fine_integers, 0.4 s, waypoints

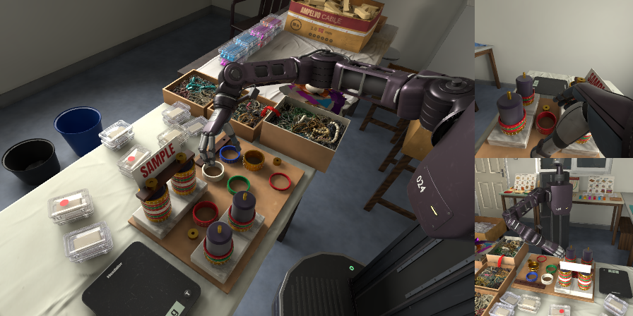R 524 -157 180, -36 43 -83, 70 71 6, 78, tips 13 -6 104, 18 85 106, 4 85 105, -11 85 102, -24 84 88. Base. Camera 497 326 693, -1 -68 -73, -99 -7 8
52433,-15671,17986,-9623,-24126,-3720,7834,1276,-613,10446,1792,8473,10560,362,8489,10526,-1077,8538,10232,-2385,8445,8772,0,0,0

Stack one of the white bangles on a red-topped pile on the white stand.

55962,-22362,16585,-11458,-24145,-3769,7868,1336,-611,10447,1797,8467,10562,418,8457,10521,-1081,8565,10234,-2384,8455,8802,1,11,0
